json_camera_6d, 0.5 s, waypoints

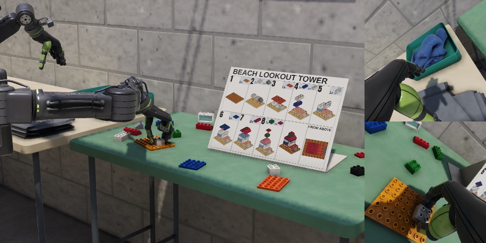R -83 61 1897, 1 96 26, 85 -15 50, 29, tips 15 25 124, 24 69 125, 6 69 125, -11 43 56, -22 42 51. L -500 -219 2099, 1 97 26, -52 22 -82, 96, tips 15 12 123, 21 -106 124, 4 -106 125, -13 -107 122, -28 -104 102. Base. Camera 564, -1 -97 -25
{"right": {"position": [-0.083, 0.061, 1.897], "rotation": [-0.526, -0.215, 0.823, 0.850, -0.150, 0.504], "gripper": 0.029, "thumb": [0.015, 0.025, 0.124], "index": [0.024, 0.069, 0.125], "middle": [0.006, 0.069, 0.125], "ring": [-0.011, 0.043, 0.056], "little": [-0.022, 0.042, 0.051]}, "left": {"position": [-0.500, -0.219, 2.099], "rotation": [0.854, 0.128, -0.505, -0.521, 0.221, -0.825], "gripper": 0.096, "thumb": [0.015, 0.012, 0.123], "index": [0.021, -0.106, 0.124], "middle": [0.004, -0.106, 0.125], "ring": [-0.013, -0.107, 0.122], "little": [-0.028, -0.104, 0.102]}, "base": [0.000, 0.000, 0.000]}

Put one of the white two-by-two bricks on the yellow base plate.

{"right": {"position": [-0.083, 0.063, 1.897], "rotation": [-0.526, -0.214, 0.823, 0.850, -0.147, 0.505], "gripper": 0.046, "thumb": [0.015, 0.017, 0.124], "index": [0.024, 0.079, 0.125], "middle": [0.006, 0.078, 0.125], "ring": [-0.011, 0.041, 0.062], "little": [-0.021, 0.040, 0.056]}, "left": {"position": [-0.499, -0.219, 2.100], "rotation": [0.854, 0.128, -0.505, -0.521, 0.221, -0.825], "gripper": 0.096, "thumb": [0.015, 0.012, 0.123], "index": [0.021, -0.106, 0.124], "middle": [0.004, -0.106, 0.125], "ring": [-0.013, -0.107, 0.122], "little": [-0.028, -0.104, 0.102]}, "base": [0.000, 0.000, 0.000]}
